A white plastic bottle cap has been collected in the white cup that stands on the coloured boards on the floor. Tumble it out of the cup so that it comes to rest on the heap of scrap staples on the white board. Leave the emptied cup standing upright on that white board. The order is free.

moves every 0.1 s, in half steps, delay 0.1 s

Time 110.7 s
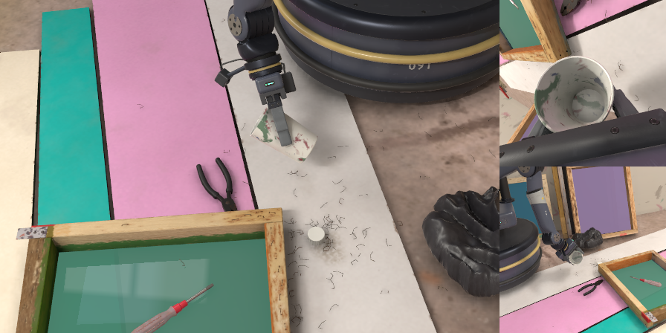C549 R499747477523577440496563578067e493618523

R500500500480428557500
R500500500479426558500
R500500500479426558500
R500500500479426558500
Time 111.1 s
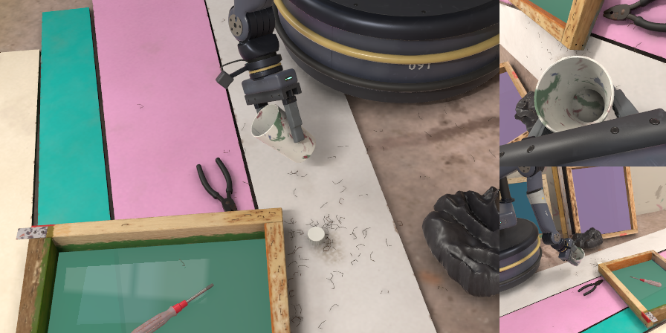C549 R499747477523577440430555545067e493618522

R500500500480436549500
R498500504483446543500
R490502521489460534500
R484508540492470527500
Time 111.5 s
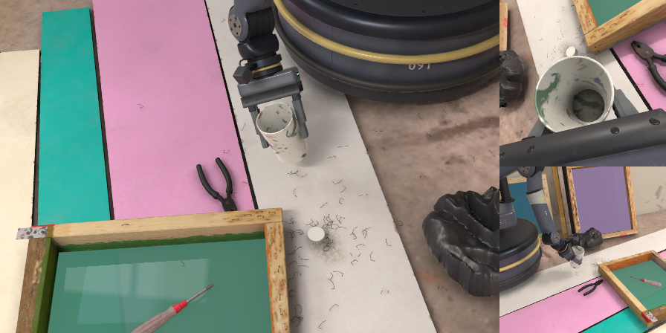C549 R499747477522576440403525496067e493619523

R479520548492474524500
R481532544491476523500
R486548533494482516500
R490558524497490509500
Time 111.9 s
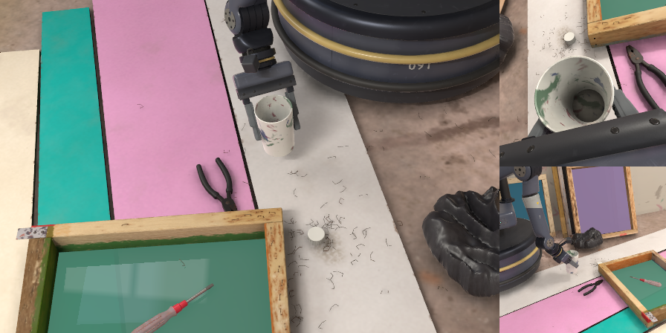C549 R495751487520577439403505475067e487622528

R493550512499496506500
R498534504
R500522500
R500516500
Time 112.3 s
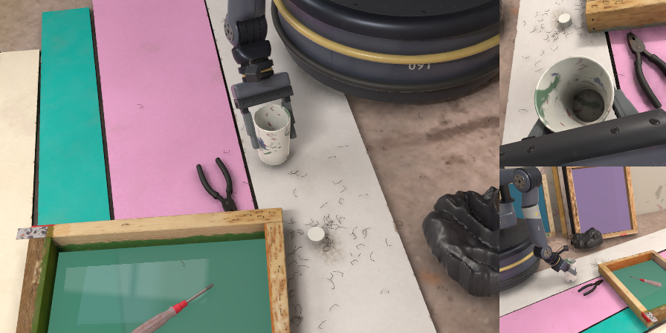C549 R493762490519577439405500470067e485632529

hold
hold
hold
hold
